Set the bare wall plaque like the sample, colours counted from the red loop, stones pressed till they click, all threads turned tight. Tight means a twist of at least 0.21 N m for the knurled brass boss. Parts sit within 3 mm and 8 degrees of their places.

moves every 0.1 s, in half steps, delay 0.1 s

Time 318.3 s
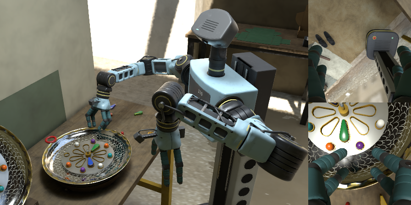C530 R437698538480589460410499544037t519473631i519526631m481527631r481473631e495658616 L512648414500600500472500596112t519566631i519434631m481434631r481566631e580618390

R504516679503506499500
R502524678503506499500
R502528678503508499500
R502534678503508499500
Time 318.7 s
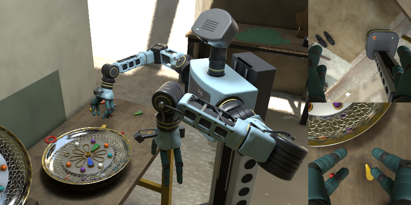C530 R437701566479590461412500547037t519473631i519526631m481527631r481473631e510646629 L512648414500600500472500596112t519566631i519434631m481434631r481566631e580618390

R503536676503508499500
R501542676503506499500
R502544674503506499500
R502548672504506500500
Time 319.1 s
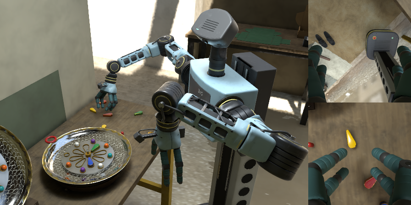C530 R437707593479590462414501550037t519473631i519526631m481527631r481473631e519635633 L512648414500600500472500596112t519566631i519434631m481434631r481566631e580618390

R504550664504506502500
R504548638
R504542606
R504528564
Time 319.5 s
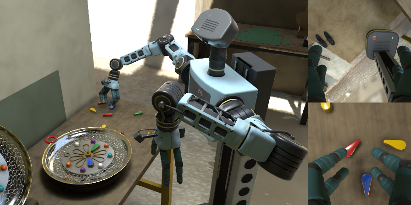C530 R437715618477590463415500553037t519473631i519526631m481527631r481473631e520635634 L512648414500600500472500596112t519566631i519434631m481434631r481566631e580618390

R504514532503502499500
hold
hold
hold
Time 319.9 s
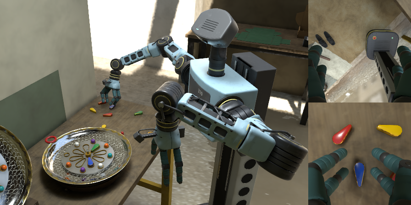C530 R437718624477591464415500553037t519473631i519526631m481527631r481473631e519637633 L512648414500600500472500596112t519566631i519434631m481434631r481566631e580618390

hold
hold
hold
R502498496
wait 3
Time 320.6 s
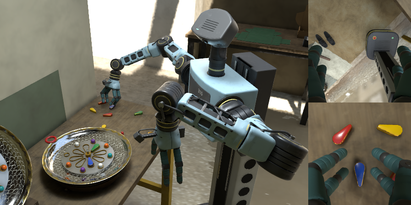C530 R437718624478591465416500554037t519473631i519526631m481527631r481473631e519637633 L512648414500600500472500596112t519566631i519434631m481434631r481566631e580618390

hold
R501516498t500502500i500497500m500497500r500502500
R501532498t500505498i500492498m500492498r500508498
R501540498499498502500t500502500i500498500m500498500r500502500
R501536498t500505499i500493498m500493498r500507498
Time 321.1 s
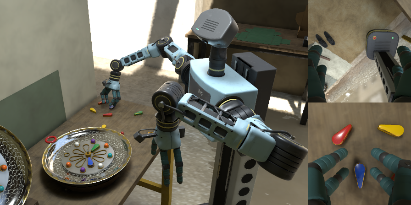C530 R437720623478591464415500553033t519475631i519524631m481524631r481475631e518638633 L512648414500600500472500596112t519566631i519434631m481434631r481566631e580618390

R501524498t500500501i500498500m500499500r500501500
R503512499i500502501m500501501r500499501
Rm500503501
Ri500503501
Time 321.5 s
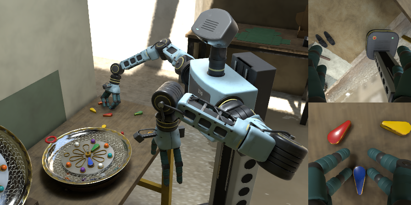C530 R437725623477590464415500553027t519477631i519520630m481521630r481478630e517640633 L512648414500600500472500596112t519566631i519434631m481434631r481566631e580618390

hold
hold
R501500498t500505500i500495500m500496500r500505500
R503502499501500498500
Rt500505500i500495500m500496500r500505500
